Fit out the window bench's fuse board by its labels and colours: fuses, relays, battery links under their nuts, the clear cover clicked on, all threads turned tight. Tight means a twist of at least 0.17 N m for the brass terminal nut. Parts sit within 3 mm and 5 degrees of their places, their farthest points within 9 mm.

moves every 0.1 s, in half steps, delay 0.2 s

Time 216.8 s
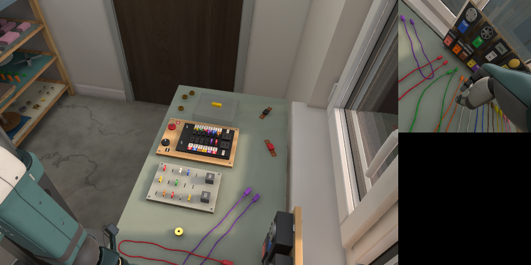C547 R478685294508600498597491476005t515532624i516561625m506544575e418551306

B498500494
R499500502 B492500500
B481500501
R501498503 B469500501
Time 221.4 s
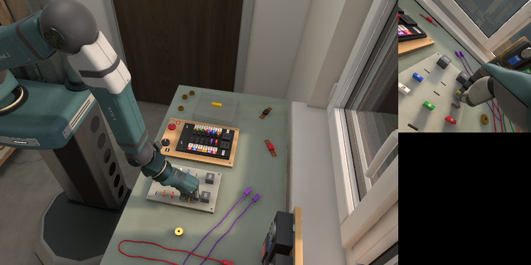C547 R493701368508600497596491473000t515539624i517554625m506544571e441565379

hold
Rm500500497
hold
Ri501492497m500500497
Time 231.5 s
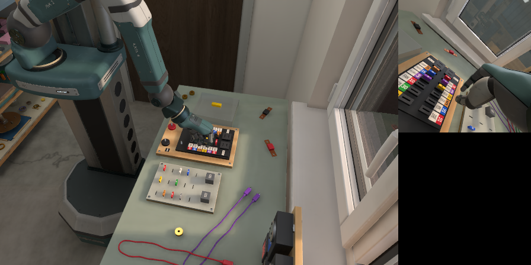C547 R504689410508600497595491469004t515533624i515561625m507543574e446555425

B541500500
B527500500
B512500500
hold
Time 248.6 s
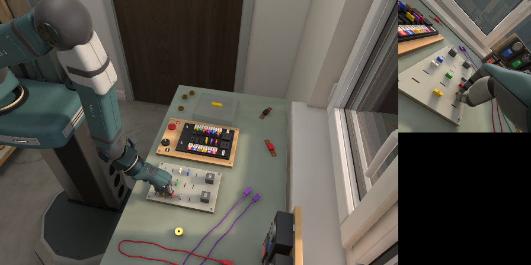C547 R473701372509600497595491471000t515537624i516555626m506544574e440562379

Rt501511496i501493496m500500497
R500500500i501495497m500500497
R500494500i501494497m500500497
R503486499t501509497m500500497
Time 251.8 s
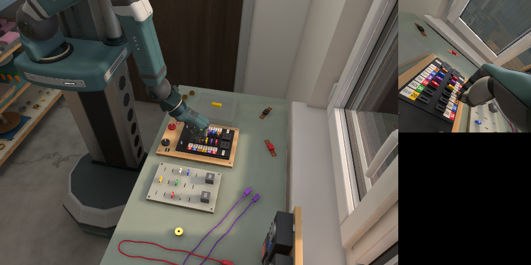C547 R503689423508600497593491465000t515538624i516553626m506545563e448555439

hold
hold
hold
hold
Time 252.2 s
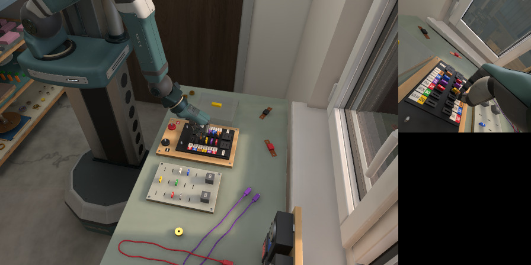C547 R503689424508600497593491465000t515538624i516553626m506545563e448555441

hold
R501508503498496499500
R502514505496494500500
R503516503496494500500
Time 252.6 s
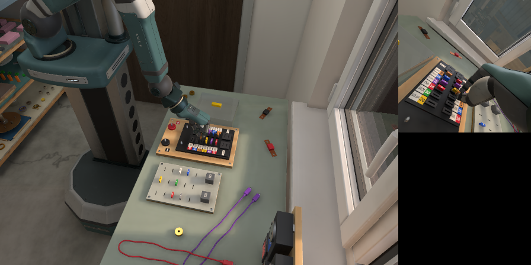C547 R503690424508600497593491465000t515538624i516553626m506545563e448555440

R501516503
R499510502498498499500
hold
hold
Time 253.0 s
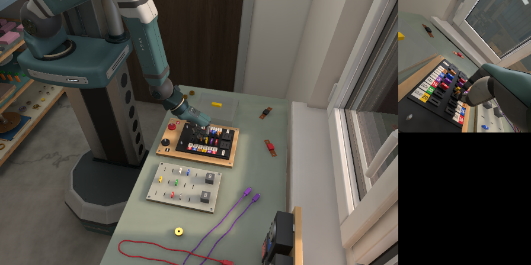C547 R504693425508600495595490469000t515538624i516553626m506545563e450558440

R498502499
R497504501
R497504501
R497506501
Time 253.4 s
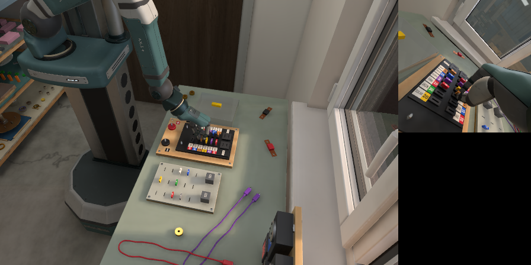C547 R504693425509599495595490469000t515538624i516553626m506545563e450558440

hold
hold
hold
R498506499t502514495i503485494m500500501
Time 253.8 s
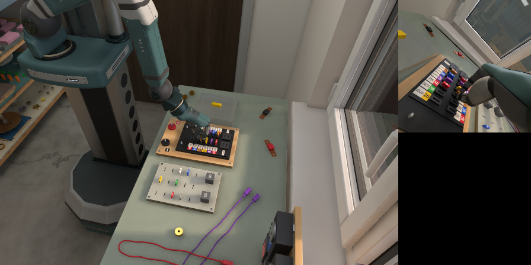C547 R503694425509599495595490469000t515538624i516554626m506545563e451558440

R496510498t503520491i504479490
Rt503521491i504478489
Rt503521491i504477489m500500499
hold
hold
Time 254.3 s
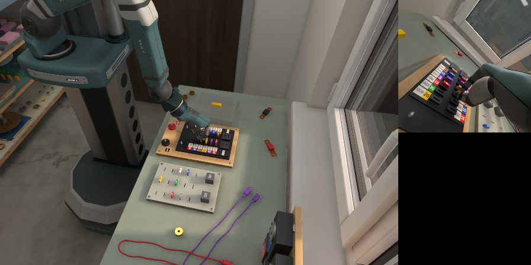C547 R503694425509599494595490469000t516540623i517553625m506545564e451559440

R497510501t505530485i507468482
R495512502t506533482i508465479
R495514502i508464478
R493516501
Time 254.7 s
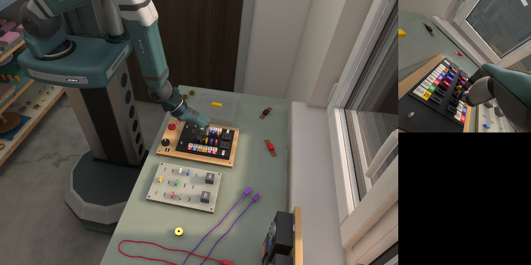C547 R503694425509599494595490469000t515540623i516553625m506545563e451559440

R493516501
R493518501
R493520501
R492520503t505532482
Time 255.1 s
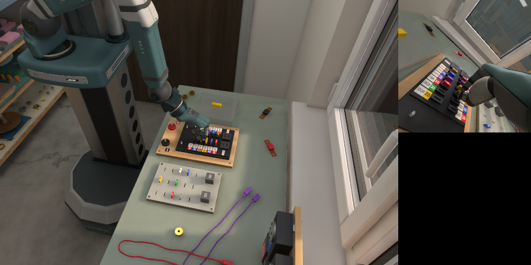C547 R503695425510599494595489469000t515541623i516554626m506545563e451560440

hold
hold
hold
R491514500
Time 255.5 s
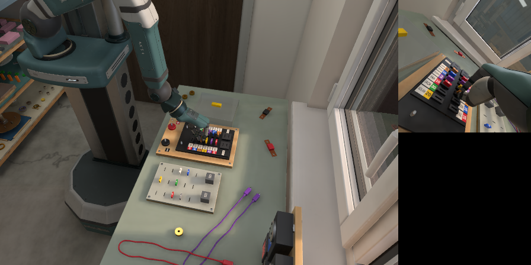C547 R503695425510599494595489469000t515542623i516554626m506545563e452560440

R493512501t505528485i508465479
R496508500t504522490i506471485
R498502499t502515494i504478490m500500499
R498502499t502509497i503484494
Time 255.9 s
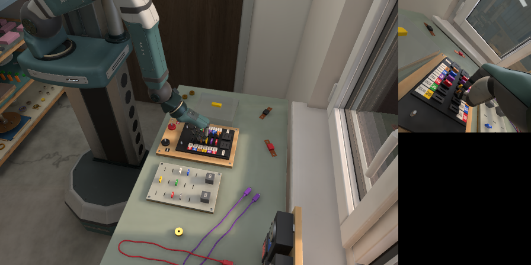C547 R503696425510599494595489469000t515542622i516555626m506545563e452560440

Rt501507498i502487495
R498502499t501505499i501490497
R500502500t501504499i501491497m500500501
R500500500t501503499i501493498m500500502
R501496498t501503499i501494498m500499503
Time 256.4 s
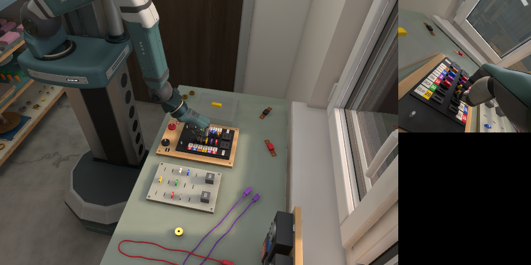C547 R503695425509599494595490469000t515540623i516555626m506545562e451560440

R501494498t501502499i501495498m500499503
R500492500m500499503
Ri500496499m500500503
Rt500503499
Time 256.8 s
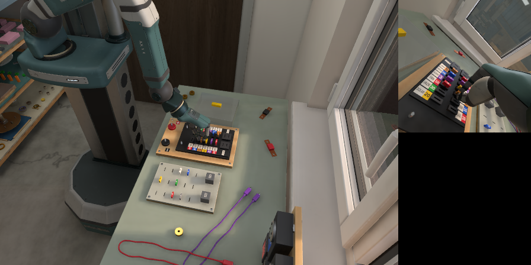C547 R503695425508599495595490469000t515538624i516554626m506544565e451560440

Rm500500502
R500498500
Rm500500502
Rt500502500i501497499
R498494499t500501500i500498500m500500501
R497486501t500501500i500501500m500500499
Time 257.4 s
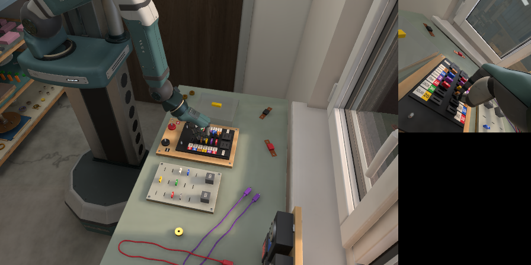C547 R503694425509599495595490469000t515538624i516554626m506544568e451559440

R496480500502502501500t500498500i499503500
R498476499505506502500t500493500i499509500m500500501
R501480498t500495500m500500503
R500490500503502499500i499505499m500499504
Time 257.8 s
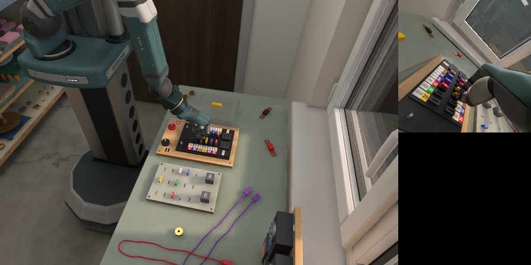C547 R503692425508600495595490469000t515538624i516554626m506544569e450557441

Rt500499500m500499503
R500500500500500500500m500500502
Rm500500502
hold
